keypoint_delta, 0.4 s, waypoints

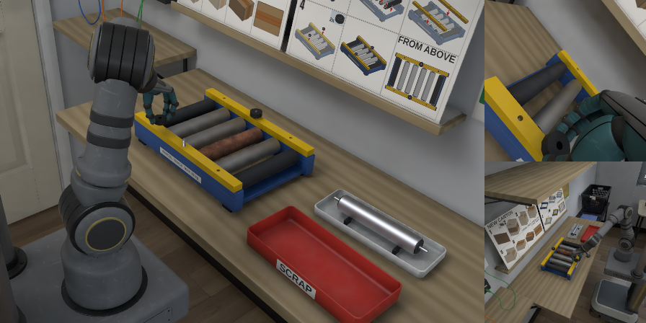R -157 647 1121, 0 100 -1, 69 1 73, 25, tips 13 20 104, 18 57 105, 4 57 106. Base. Camera 766, 3 56 83, 100 -5 0

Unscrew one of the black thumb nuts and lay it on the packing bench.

R400508588508500514492499489t501515497i499489497m501493498 B500500500
